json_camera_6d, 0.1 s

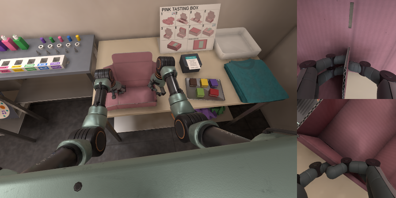R 29 -49 831, -22 50 84, -75 -63 18, 9, tips 0 -30 128, 12 -16 97, -12 9 149. L -190 -46 866, 9 27 96, -99 13 5, 0, tips 0 10 129, 12 -5 131, -12 -5 132. Base. Camera 747, 0 -49 -87
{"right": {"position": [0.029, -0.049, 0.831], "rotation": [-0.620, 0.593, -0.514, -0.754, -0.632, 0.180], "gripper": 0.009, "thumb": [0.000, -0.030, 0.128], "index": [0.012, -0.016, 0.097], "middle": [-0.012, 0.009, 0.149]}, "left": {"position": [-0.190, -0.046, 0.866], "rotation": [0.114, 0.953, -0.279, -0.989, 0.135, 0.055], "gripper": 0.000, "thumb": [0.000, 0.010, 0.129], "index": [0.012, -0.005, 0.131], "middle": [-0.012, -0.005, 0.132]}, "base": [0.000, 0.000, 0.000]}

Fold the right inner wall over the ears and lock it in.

{"right": {"position": [0.028, -0.048, 0.833], "rotation": [-0.629, 0.585, -0.512, -0.746, -0.640, 0.184], "gripper": 0.000, "thumb": [0.000, -0.026, 0.127], "index": [0.012, -0.021, 0.099], "middle": [-0.012, 0.002, 0.146]}, "left": {"position": [-0.190, -0.045, 0.867], "rotation": [0.116, 0.953, -0.278, -0.989, 0.137, 0.056], "gripper": 0.000, "thumb": [0.000, 0.000, 0.122], "index": [0.012, 0.001, 0.128], "middle": [-0.012, 0.004, 0.126]}, "base": [0.000, 0.000, 0.001]}
